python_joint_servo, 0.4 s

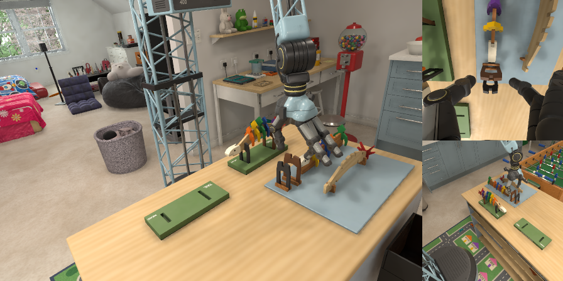R joints 1 79 -17 75 37 30 -36, 797 -155 132, 3 0 -100, 100 -1 3, 72, tips 0 -49 176, 30 123 159, 0 46 178, -30 123 159. Torso joints 926. Camera 1201 -792 542, -71 55 -44, 65 75 -10
arm.servo_j([0.016, 1.377, -0.305, 1.317, 0.639, 0.520, -0.631])
arm.gripper.move(0.072)
arm.move_thumb(0.000, -0.049, 0.176)
arm.move_index(0.030, 0.123, 0.159)
arm.move_middle(0.000, 0.046, 0.178)
arm.move_ring(-0.030, 0.123, 0.159)
torso.move(0.926)

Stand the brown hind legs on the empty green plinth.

arm.servo_j([0.028, 1.447, -0.292, 1.259, 0.640, 0.500, -0.617])
arm.gripper.move(0.066)
arm.move_thumb(0.000, -0.047, 0.176)
arm.move_index(0.030, 0.125, 0.156)
arm.move_middle(0.000, 0.042, 0.178)
arm.move_ring(-0.030, 0.125, 0.156)
